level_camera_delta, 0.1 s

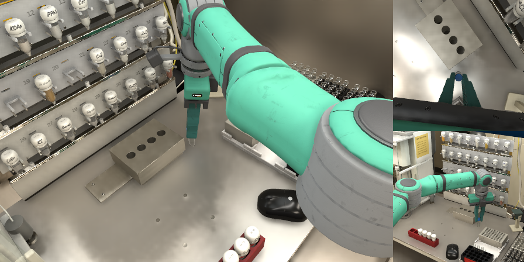R -45 507 516, -14 99 0, -2 0 100, 18. Camera 561, -5 71 71, 100 7 0

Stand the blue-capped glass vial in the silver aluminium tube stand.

R500494500500500500494
